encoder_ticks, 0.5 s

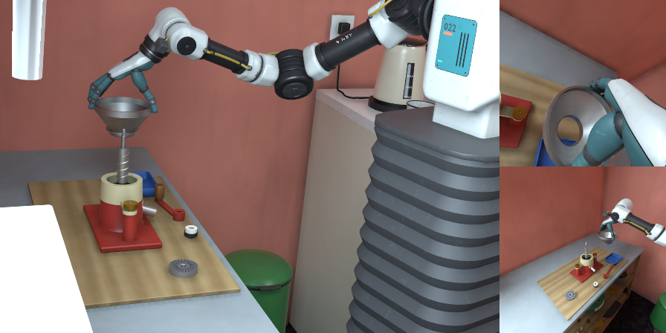R joints 25 47 85 28 -77 27, 509 -567 235, 0 1 -100, 85 -53 0, 96, tips 16 -25 117, 22 118 117, 4 119 119, -13 116 117, -28 108 100. Torso joints 412. Base. Camera 1272 969 714, -56 -76 -33, -82 57 8
2328,2577,3015,2370,1167,2356,96,16,-25,117,22,118,117,4,119,119,-13,116,117,-28,108,100,412,0,0,2048

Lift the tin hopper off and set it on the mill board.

2443,2423,2668,2223,1394,2263,96,11,-21,118,20,108,121,6,108,122,-11,105,121,-28,108,100,413,0,0,2048
